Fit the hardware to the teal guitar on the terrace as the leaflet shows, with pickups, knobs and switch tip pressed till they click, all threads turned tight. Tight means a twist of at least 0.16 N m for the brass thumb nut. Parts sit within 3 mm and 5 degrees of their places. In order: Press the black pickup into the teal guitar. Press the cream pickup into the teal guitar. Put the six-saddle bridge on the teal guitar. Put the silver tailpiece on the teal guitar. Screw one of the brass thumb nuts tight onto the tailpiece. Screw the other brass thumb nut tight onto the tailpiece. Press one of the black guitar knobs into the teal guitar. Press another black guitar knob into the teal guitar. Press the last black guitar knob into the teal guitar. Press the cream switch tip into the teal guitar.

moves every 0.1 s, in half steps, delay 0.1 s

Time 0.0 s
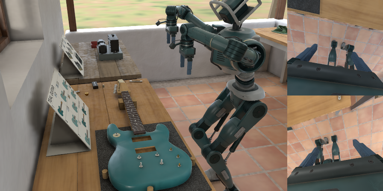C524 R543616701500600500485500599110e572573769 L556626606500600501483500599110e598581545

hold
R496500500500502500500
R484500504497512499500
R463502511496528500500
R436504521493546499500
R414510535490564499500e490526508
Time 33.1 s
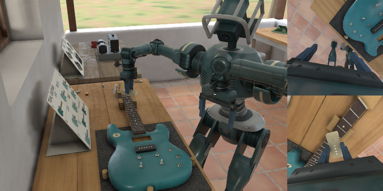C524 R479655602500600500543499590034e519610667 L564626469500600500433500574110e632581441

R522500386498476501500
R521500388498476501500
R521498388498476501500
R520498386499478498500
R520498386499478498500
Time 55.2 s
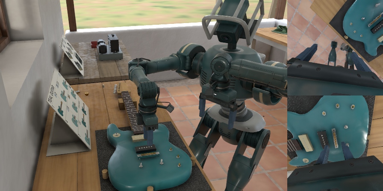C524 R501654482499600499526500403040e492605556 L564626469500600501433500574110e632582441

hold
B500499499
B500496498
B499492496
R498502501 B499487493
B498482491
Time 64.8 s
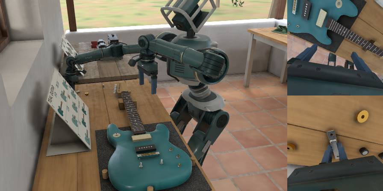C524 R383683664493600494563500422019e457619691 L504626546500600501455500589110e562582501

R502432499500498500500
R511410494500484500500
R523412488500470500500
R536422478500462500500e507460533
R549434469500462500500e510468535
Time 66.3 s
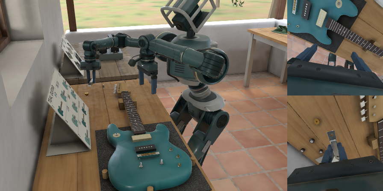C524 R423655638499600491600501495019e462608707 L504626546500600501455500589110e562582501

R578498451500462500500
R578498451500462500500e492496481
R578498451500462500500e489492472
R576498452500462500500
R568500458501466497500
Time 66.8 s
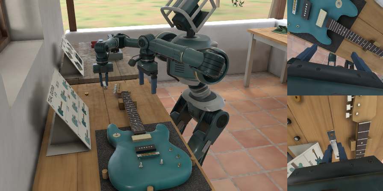C524 R445654623502600491595501532019e459608701 L504626546500600501455500589110e562582501

R556498465499472498500
R534500479500484500500
R512500493500494500500
R502500499
hold
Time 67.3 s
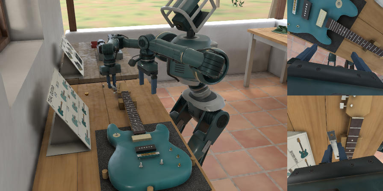C524 R453654619504600492589500545019e458608697 L504626546500600501455500589110e562582501

hold
hold
B500502503
B500507510
B500515521
B501523532
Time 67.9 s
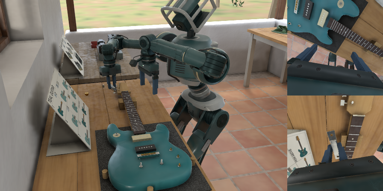C524 R454654613505600491588500547019e457608692 L507626542500600500452500588110e567582498

B501529540
B500532545
B500533547
B500532546
B500529541
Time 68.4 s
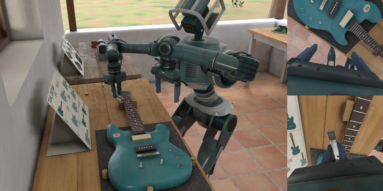C524 R465654584505600493580500559019e456608666 L527626521500600501440500580110e589582487

B500524534
B500517524
B500509513
B502505508
B506508516
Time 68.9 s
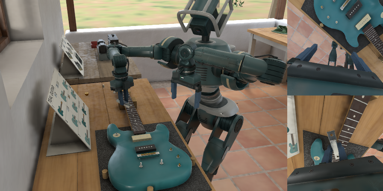C524 R474654565506600493575500567019e458608643 L542626508500600501433499574110e609582481

B512516531
B516525545
B519531553
B519533556
B518530554
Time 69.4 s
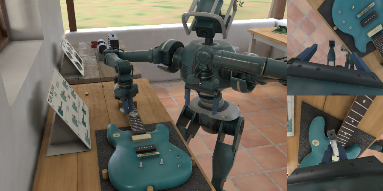C524 R484654534507600494563500578019e456608608 L560626488500600500422500563110e632582472

B516525546
B512518533
B506509516
hold
hold
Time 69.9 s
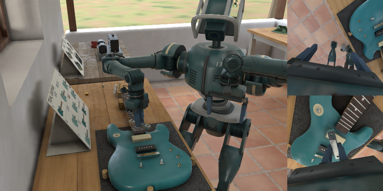C524 R493654515508600495555500584019e458608585 L574626477500600501416499555110e647582468

hold
hold
hold
hold
R506500478500490500500
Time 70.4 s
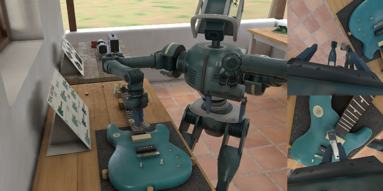C524 R493654515508600495555500584019e458608586 L573626478500600500416500555110e646582468

R513500452500478500500
R516500434500470500500
R518500429500466500500
R521498425498464501500
R520498423497464499500
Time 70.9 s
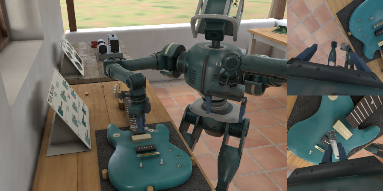C524 R497654499509600498531499595019e463608569 L573626478500600500416500555110e646582468

R520500423497466499500
R520502423498466501500
R521502425498464501500
R518504424498464501500
R517510427497466499500
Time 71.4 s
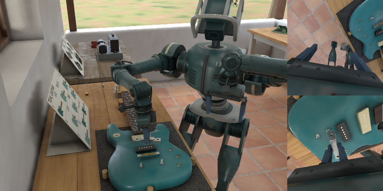C524 R502655481510600500503500600019e472608554 L573626478500600500416500555110e646582468

R517518431497468499500
R512526450498474501500
R505532472498484501500
R501530490500492500500
R501524497500498500500
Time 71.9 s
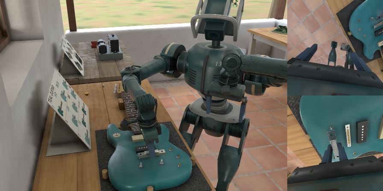C524 R505662469510599502480500598019e485610541 L573626478500600500416500555110e646582468

R499516498
hold
R498502501
hold
hold
hold
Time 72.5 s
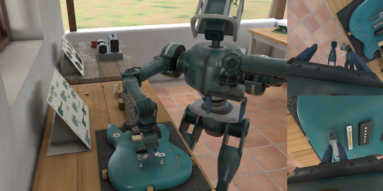C524 R504664469510600502480500598019e485611541 L573626478500600500416500555110e646582468

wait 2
R500506500
R498512501500498500500
R498516501
R500512500
R500512500
R500510500
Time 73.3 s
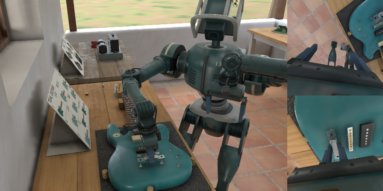C524 R504667469510600502479500598019e485613541 L573626478500600500416500555110e646582468

R500506500
R500502500
hold
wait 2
R500506500
R500512500
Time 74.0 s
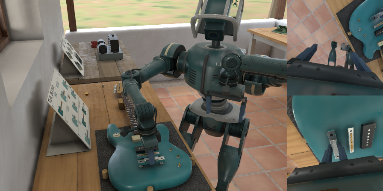C524 R504668469510600502479500598019e485613541 L573626478500600500416500555110e646582468

R500516500
R500514500
R500508500
hold
R500502500
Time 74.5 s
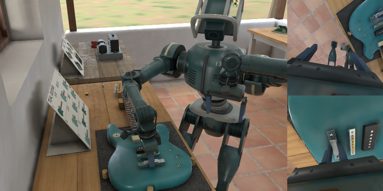C524 R504671469509600502479500598019e486615541 L573626478500600500416500555110e646582468

hold
R500502500500500500512
hold
hold
hold
hold
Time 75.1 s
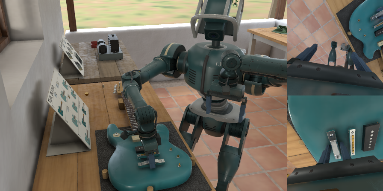C524 R504672469509600502479500598031e486615541 L573626478500600500416500555110e646582468

hold
R499466503
R494432510500502500511
R480424538500504500500
R465442569500506500500
R451462590500508500500
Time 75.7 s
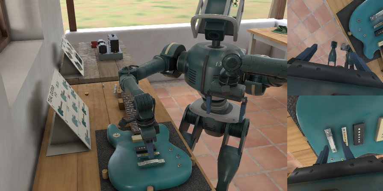C524 R502660474509600502481500598042e482610544 L574626478500600501416499555110e646582468

R450478600501508502500
R449492603501508502500
R449498603501508502500
R447502604501508502500
R447502604501508502500
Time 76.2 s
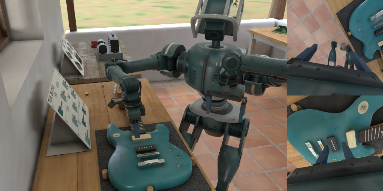C524 R487655502507600500489501599042e461609573 L573626478500600501416499555110e646582468

R447502604503510501500e467498607
R447500604503510501500e477496608
R446500602501508502500e485498611
R449502603500508500500e493500613
R449502603500508500500
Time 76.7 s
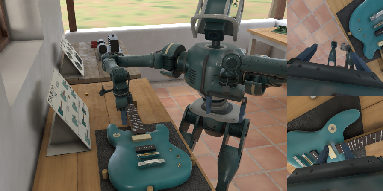C524 R474655529506600499497501600042e456609603 L573626478500600501416499555110e646582468

R448500601503508501500
R448500601503508501500
R448500601501508502500
R448502601501508502500
R448502601501510502500
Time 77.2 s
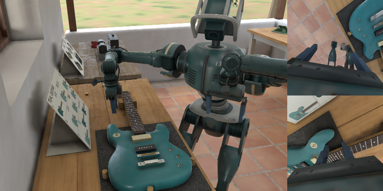C524 R462655553506600499504501600042e460609626 L573626478500600501416499555110e646582468

R448500601501510502500
R448500601501508502500
R448500601501508502500
R448500601501508502500e547500565
R448500601501508502500e547504556
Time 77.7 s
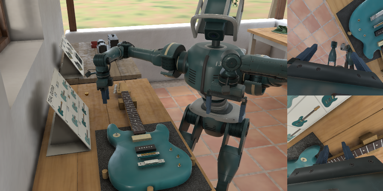C524 R448656580504600499512501599042e472607649 L573626478500600501416499555110e646582468

R447500599501508502500
R447500599501510502500
R448500601501510502500
R448500601501508502500
R448500601502508504500e530504525
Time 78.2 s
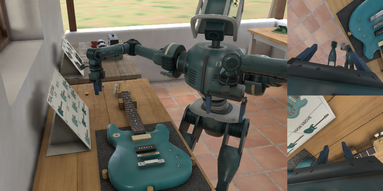C524 R434656609503600499520501598042e485607663 L573626478500600500416499555110e646582468

R448500601502508504500
R448500601501508502500
R447500599501508502500
R447502599501510502500e504502503
R448506601502510504500e496506497
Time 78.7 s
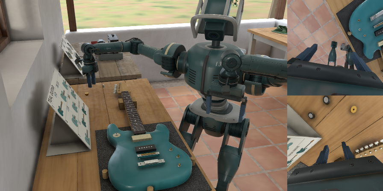C524 R422656633502600499527500596042e488607665 L573626478500600500416499555110e646582468

R447512599502508504500
R450526596501508502500
R453542585501508502500
R466556559501508502500
R481558531
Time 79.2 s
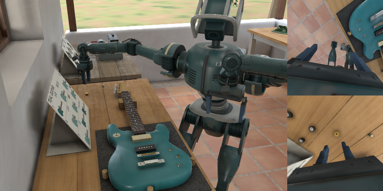C524 R410662658501600499534500594042e485608662 L573626478500600500416499555110e646582468

R491548509501502502500
R497532499
R499518498
R500508500
R500504500
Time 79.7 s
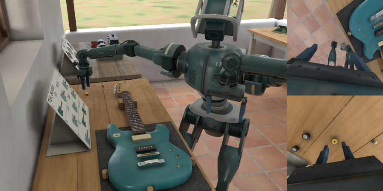C524 R408672660500600500535500594042e483609660 L573626478500600500416500555110e646582468

hold
hold
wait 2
R499520498
R497540495e495512496 Le500500500
R497542495
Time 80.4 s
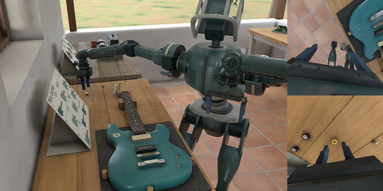C524 R408673660500600500535500594042e482609660 L573626478500600500416500555110e646582468

R498532496
R500524500
R500520500
R500512500
hold
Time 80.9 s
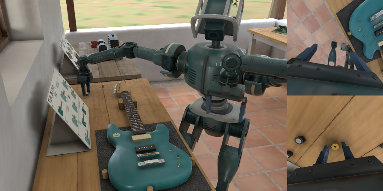C524 R408682660500600500535500594042e481611659 L573626478500600500416500555110e646582468

hold
R500500500500502500460
R500500500500502500460
R500500500500500500461
hold
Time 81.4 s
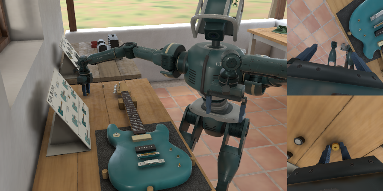C524 R408682660500600500536500593026e481611659 L573626478500600500416500555110e646582468

hold
hold
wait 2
R501466502
R502430499500498500500
R510406485500488500500
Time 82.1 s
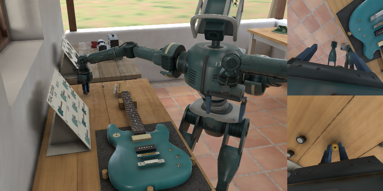C524 R408678660500600500536500593021e481610659 L573626478500600500416500555110e646582468

R518404467500478500500e521490518
R532418446500474500500e524496519
R544436426500474500500
R552458412502474499500
R555476404502472499500
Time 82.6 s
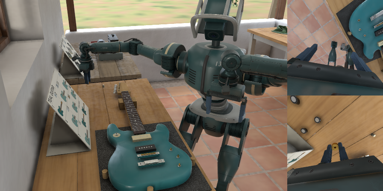C524 R415657647499600500517500598021e487608664 L573626478500600500416500555110e646582468

R555490401499472498500e508506507
R557496400499472498500
R557498400499474498500
R557500400499474498500
R557500400499474498500
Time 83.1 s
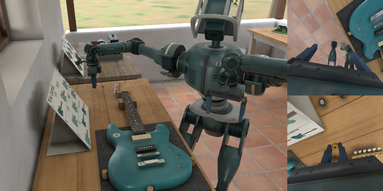C524 R429655622500600501494499600021e490607666 L573626478500600500416500555110e646582468

R557500400499472498500e478502485
R556498403499472498500e470508478
R555498401499474498500
R555498401500474500500
R556500403500474500500
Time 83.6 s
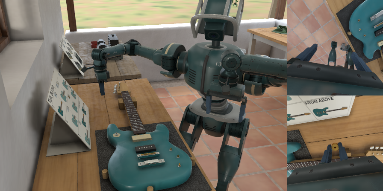C524 R443654596500600501470500595021e483608661 L573626478500600500416500555110e646582468

R557500405499474498500
R555498404499474498500
R555498404498472501500
R555498404498472501500
R555498404499474498500
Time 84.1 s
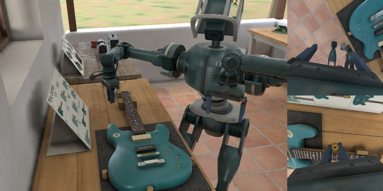C524 R459654568500600500445500584021e467608642 L573626478500600500416500555110e646582468

R555498404499474498500
R555500404500474500500e459498399 Le500500500
R555498404500474500500
R554496402500474500500
R556498403499474498500
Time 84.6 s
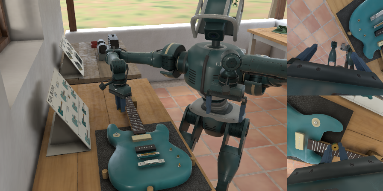C524 R472654545500600501429500570021e458608621 L573626478500600500416500555110e646582468

R556500403497474499500
R555498404498474501500
R555498404500474500500e509496388
R555498404499474498500e519494389
R555498404497474499500e527492392
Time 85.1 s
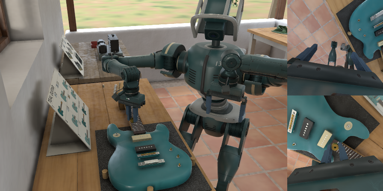C524 R487653520500600501414500551021e457608590 L573626478500600500416500555110e646581468

R555498404498474501500
R554496402498474501500
R554498402500474500500
R555500404499472498500
R555502404497472499500
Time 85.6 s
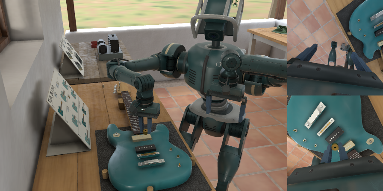C524 R502653492501600501404500527021e470607558 L573626478500600500416500555110e646582468

R555506404498474501500
R552512408498476501500
R539524429498480501500
R522536454497486499500
R509536479497492499500
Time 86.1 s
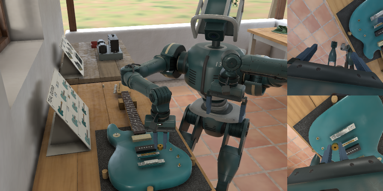C524 R514657472500600501400500509021e484607542 L574626478500600500416500555110e646582468

R501528493
R499516498
R500508500
hold
hold
